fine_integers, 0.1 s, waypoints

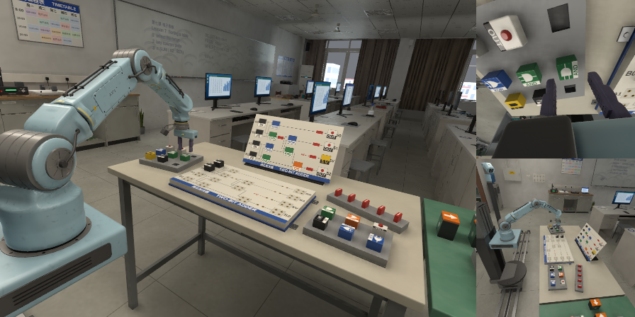R 674 213 81, 0 0 -100, 17 -99 0, 46. Base. Camera -128 -613 415, 80 51 -31, 56 -83 7
67422,21286,8108,31262,2705,62,4575,0,0,0

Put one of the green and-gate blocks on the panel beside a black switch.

67534,21120,5308,31304,2452,148,4575,4,-19,0
